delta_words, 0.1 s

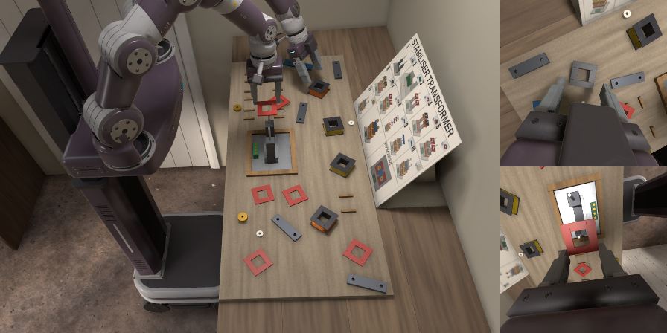R -24 820 898, 0 100 -5, -100 0 1, 55. L 130 919 1116, 35 90 -26, -59 -1 -81, 68. Base. Camera 1007, -7 78 62, 100 9 0

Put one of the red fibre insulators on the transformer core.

R near 2 close 10 L near 2 B500500500
